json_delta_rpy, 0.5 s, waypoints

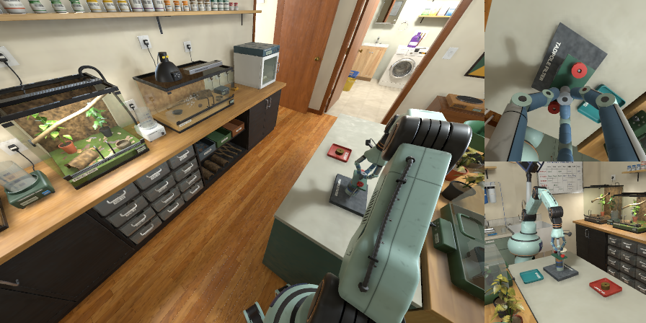R 284 -562 171, 0 2 -100, -84 -55 -1, 20, tips 0 -19 146, 16 8 146, -15 9 146. Base. Camera 47 177 739, 66 -29 -69, -41 -91 0

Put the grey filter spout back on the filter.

{"arm": {"position": {"x": 0.0, "y": 0.0, "z": -5.0}, "grip": 0.03, "thumb": {"thumb_x": 0.0, "thumb_y": 9.0, "thumb_z": -4.0}, "index": {"index_x": -11.0, "index_y": -7.0, "index_z": -6.0}, "middle": {"middle_x": 11.3, "middle_y": -6.6, "middle_z": -5.9}}, "base": {"forward": 0.1, "left": 0.1, "turn_left": 0.0}}
